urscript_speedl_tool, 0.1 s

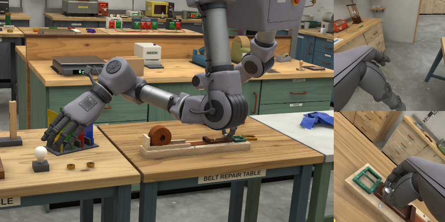R 279 619 2009, 0 100 0, 53 0 -85, 16, tips 14 31 124, 22 62 126, 5 62 125, -12 43 56, -28 40 51. L -256 434 1323, -44 87 21, 44 0 90, 96, tips 15 12 123, 26 -105 124, 5 -106 125, -16 -106 122, -40 -102 103. Base. Camera 682, 1 26 97, 100 -6 0

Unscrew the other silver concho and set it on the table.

speedl(in_tool([0.002, 0.001, -0.005, 0.00, 0.00, 0.00]), a=5) # right
rq_move(251) # right
set_thumb([0.000, 0.000, 0.000]) # right
set_index([0.000, 0.000, 0.000]) # right
set_middle([0.000, 0.000, 0.000]) # right
set_ring([0.000, 0.000, 0.000]) # right
set_little([0.000, 0.000, 0.000]) # right
speedl(in_tool([0.000, 0.000, 0.000, 0.00, 0.00, 0.00]), a=5) # left
rq_move(0) # left
set_thumb([0.000, 0.000, 0.000]) # left
set_index([0.000, 0.000, 0.000]) # left
set_middle([0.000, 0.000, 0.000]) # left
set_ring([0.000, 0.000, 0.000]) # left
set_little([0.000, 0.000, 0.000]) # left
set_base([0.000, 0.000, 0.00])
